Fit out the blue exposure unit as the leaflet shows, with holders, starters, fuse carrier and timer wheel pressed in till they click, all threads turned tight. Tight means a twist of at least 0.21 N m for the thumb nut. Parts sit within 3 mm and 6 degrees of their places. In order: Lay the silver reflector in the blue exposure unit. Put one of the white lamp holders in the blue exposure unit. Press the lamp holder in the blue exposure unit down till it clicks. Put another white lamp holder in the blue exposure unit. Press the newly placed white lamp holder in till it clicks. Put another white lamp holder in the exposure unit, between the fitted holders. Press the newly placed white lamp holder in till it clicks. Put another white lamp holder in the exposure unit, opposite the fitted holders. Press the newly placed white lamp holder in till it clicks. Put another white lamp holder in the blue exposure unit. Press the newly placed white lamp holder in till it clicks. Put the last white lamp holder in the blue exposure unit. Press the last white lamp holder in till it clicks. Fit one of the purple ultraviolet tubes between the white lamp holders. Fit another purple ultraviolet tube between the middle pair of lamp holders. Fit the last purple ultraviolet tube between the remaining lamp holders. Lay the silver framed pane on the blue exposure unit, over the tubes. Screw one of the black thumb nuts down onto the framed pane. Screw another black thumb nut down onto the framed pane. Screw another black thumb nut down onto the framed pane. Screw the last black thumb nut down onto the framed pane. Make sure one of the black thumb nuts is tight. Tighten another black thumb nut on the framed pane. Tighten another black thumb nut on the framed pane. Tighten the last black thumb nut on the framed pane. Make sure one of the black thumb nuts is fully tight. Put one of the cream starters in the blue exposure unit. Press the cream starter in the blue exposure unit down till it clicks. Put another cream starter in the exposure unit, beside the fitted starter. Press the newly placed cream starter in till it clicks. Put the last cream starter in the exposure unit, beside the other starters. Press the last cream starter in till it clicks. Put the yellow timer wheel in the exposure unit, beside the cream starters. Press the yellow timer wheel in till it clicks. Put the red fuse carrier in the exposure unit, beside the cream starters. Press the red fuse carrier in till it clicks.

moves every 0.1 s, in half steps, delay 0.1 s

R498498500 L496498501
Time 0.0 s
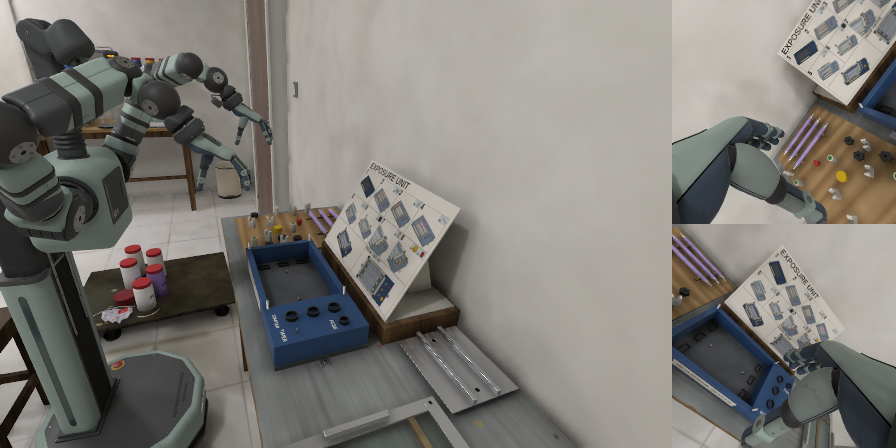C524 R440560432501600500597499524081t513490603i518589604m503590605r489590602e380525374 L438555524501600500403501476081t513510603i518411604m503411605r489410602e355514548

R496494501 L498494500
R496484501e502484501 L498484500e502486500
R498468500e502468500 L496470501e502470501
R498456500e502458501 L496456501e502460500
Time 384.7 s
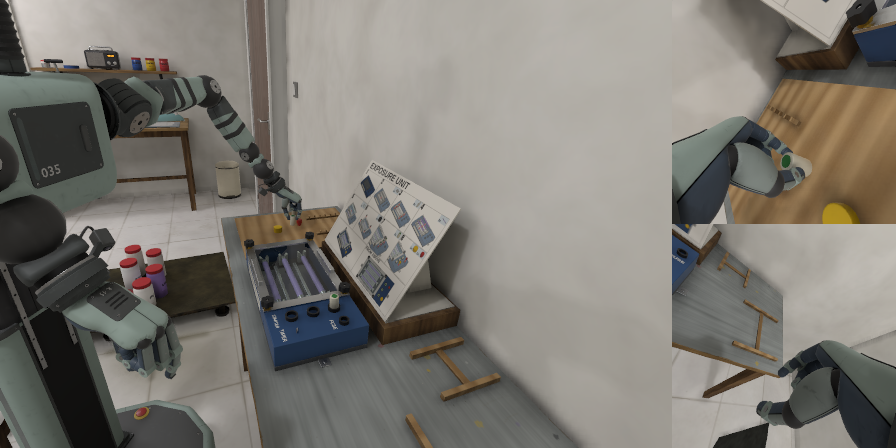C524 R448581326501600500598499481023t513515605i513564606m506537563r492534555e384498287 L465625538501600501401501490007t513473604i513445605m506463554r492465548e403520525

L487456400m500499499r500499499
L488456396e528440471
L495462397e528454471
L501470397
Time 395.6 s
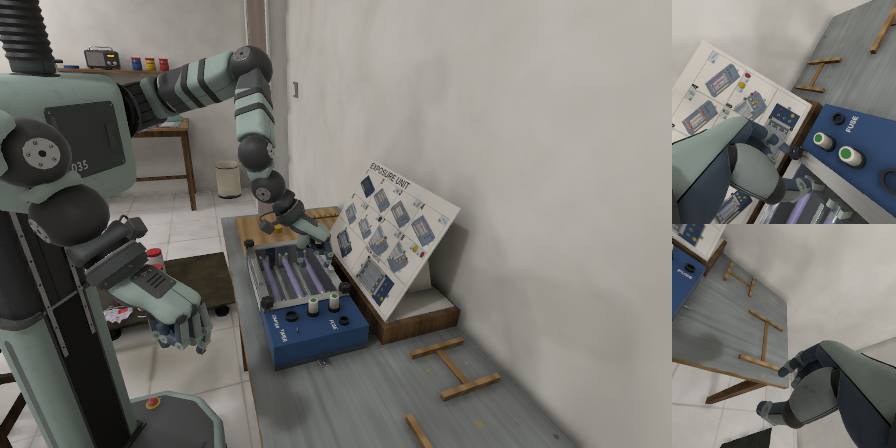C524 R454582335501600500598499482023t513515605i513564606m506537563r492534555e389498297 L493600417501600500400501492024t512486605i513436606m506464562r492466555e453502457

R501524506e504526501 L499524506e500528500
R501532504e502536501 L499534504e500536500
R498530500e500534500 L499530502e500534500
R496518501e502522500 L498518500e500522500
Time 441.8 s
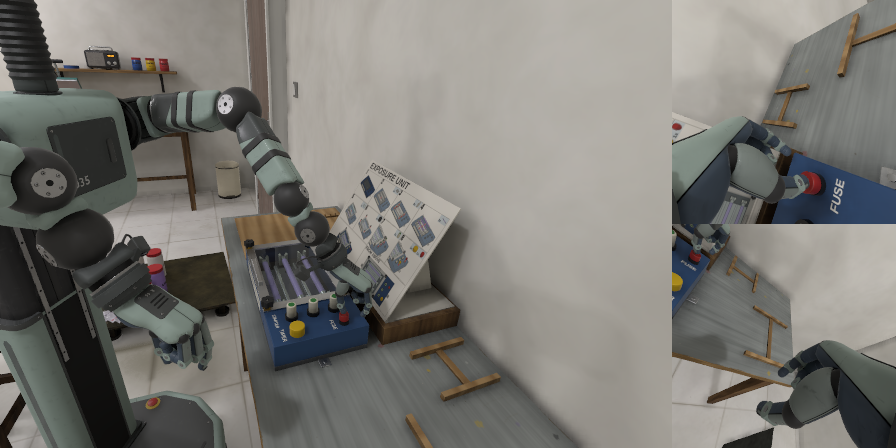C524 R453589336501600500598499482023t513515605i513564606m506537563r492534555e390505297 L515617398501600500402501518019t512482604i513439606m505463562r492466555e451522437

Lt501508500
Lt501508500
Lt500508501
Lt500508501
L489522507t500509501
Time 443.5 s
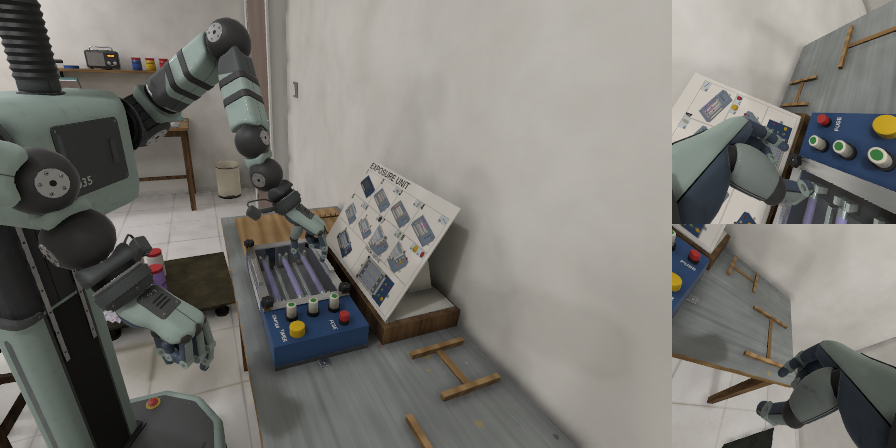C524 R454589336501600500598499482023t513515605i513564606m506537563r492534555e389505297 L489594418502600500402502519028t513489605i513432606m505463562r492466555e442490454

Le502504500
hold
L499500502500498500500
hold
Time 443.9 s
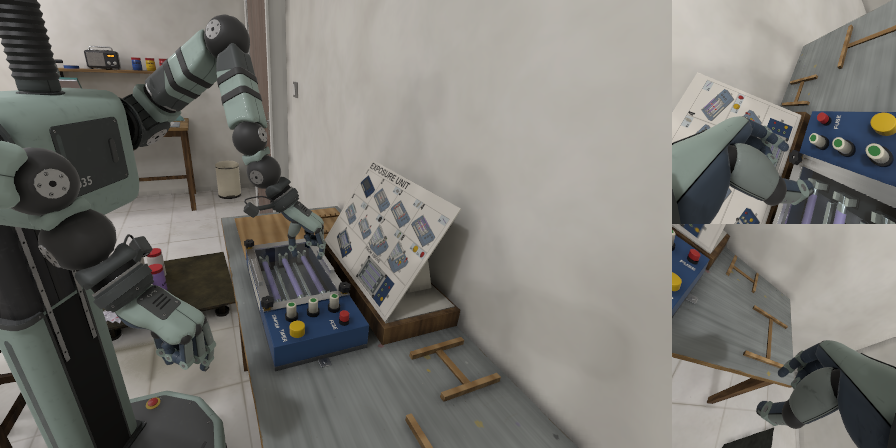C524 R454589336501600500598499482023t513515605i513564606m506537563r492534555e390505297 L488594418502600500402502518028t513489605i513432606m505463562r492466555e441488455

L497498503500500500500
hold
hold
hold
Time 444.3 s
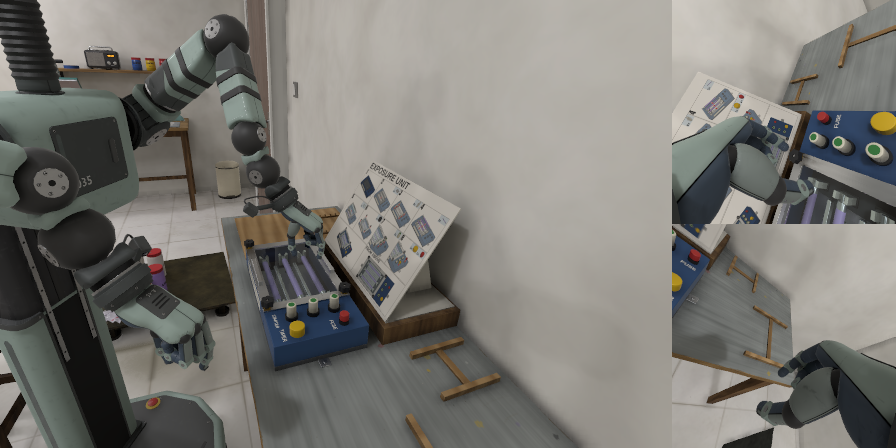C524 R454589336501600500598499482023t513515605i513564606m506537563r492534555e389505297 L488594418502600500402502518028t513489605i513432606m505463562r492466555e441488455

hold
hold
hold
hold
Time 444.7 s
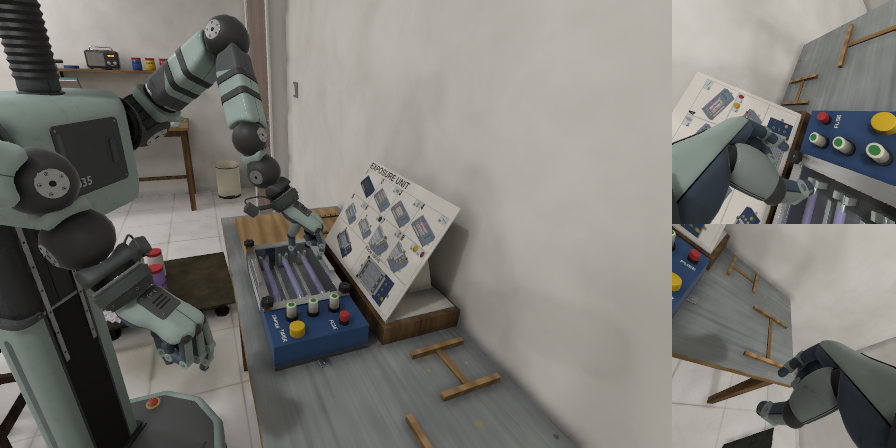C524 R454589336501600500598499482023t513515605i513564606m506537563r492534555e389505297 L488594418502600500402502518028t513489605i513432606m505463562r492466555e441488455

hold
hold
hold
hold
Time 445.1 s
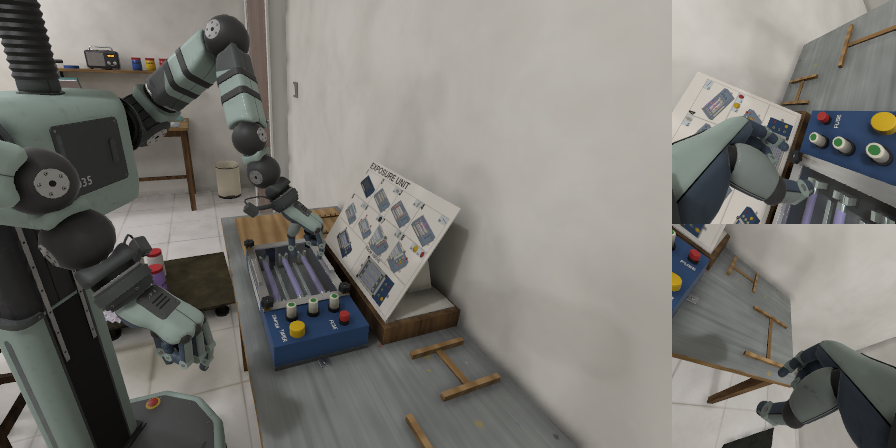C524 R454589336501600500598499482023t513515605i513564606m506537563r492534555e389505297 L488594418502600500402502518028t513489605i513432606m505463562r492466555e441488455

done
